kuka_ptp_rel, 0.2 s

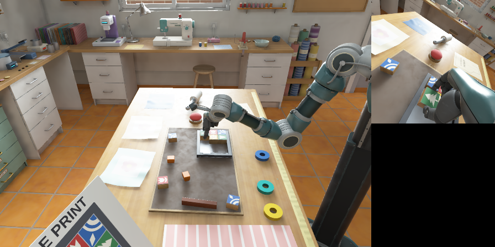R joints 6 17 47 106 -33 -111 81, 254 -584 83, 11 -13 -99, -79 -62 0, 22, tips 16 22 124, 15 71 126, 6 45 63, -10 43 56, -22 42 51. Torso joints 777. Base. Camera 1009 -97 702, -66 -52 -54, -61 79 -2

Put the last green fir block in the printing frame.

PTP_REL {A1 2.16, A2 -0.92, A3 0.69, A4 -0.88, A5 -2.80, A6 -0.53, A7 0.57}
GRIP(6.6)
